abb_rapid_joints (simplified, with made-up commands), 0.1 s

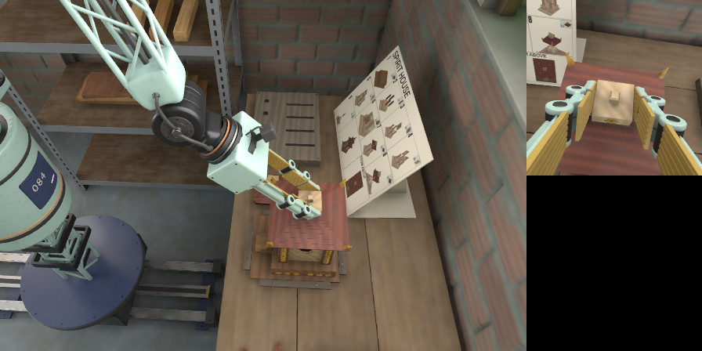R joints 12 37 124 -21 -25 10, 867 -130 246, 68 0 -73, 0 -100 0, 49. Torso joints 202. Camera 812 -578 941, -5 59 -81, 100 6 -2
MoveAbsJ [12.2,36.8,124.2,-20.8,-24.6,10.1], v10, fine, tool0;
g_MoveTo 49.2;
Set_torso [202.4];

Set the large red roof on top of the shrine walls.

MoveAbsJ [12.4,37.6,124.3,-20.9,-25.5,9.8], v80, fine, tool0;
g_MoveTo 39.5;
